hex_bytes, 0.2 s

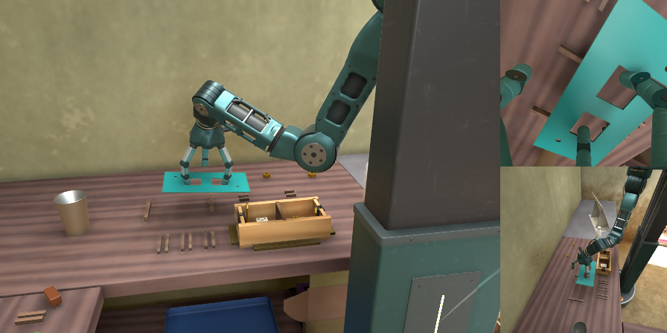R -131 423 946, -11 99 6, 14 7 -99, 105, tips 0 -73 153, 48 28 155, -48 27 156. Base. Camera 534, -1 39 92, 100 3 0

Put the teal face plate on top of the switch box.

A229487B081B7E8800000800800800800800800800800800800800800
